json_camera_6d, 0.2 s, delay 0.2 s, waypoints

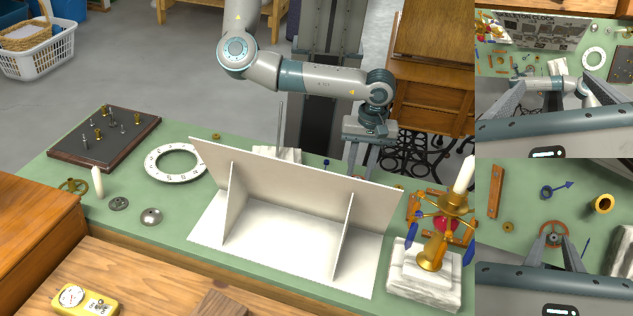R 319 44 1188, -2 79 61, -99 -12 12, 35. L 114 -323 838, -1 79 61, -99 -11 12, 128. Base. Camera 788, 1 -79 -61
{"right": {"position": [0.319, 0.044, 1.188], "rotation": [-0.168, 0.603, -0.780, -0.986, -0.115, 0.123], "gripper": 0.035}, "left": {"position": [0.114, -0.323, 0.838], "rotation": [-0.167, 0.601, -0.781, -0.986, -0.112, 0.124], "gripper": 0.128}, "base": [0.000, 0.000, 0.000]}

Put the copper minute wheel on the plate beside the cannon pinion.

{"right": {"position": [0.319, 0.055, 1.196], "rotation": [-0.168, 0.600, -0.782, -0.986, -0.113, 0.124], "gripper": 0.035}, "left": {"position": [0.114, -0.323, 0.838], "rotation": [-0.167, 0.600, -0.782, -0.986, -0.112, 0.124], "gripper": 0.128}, "base": [0.000, 0.000, 0.000]}
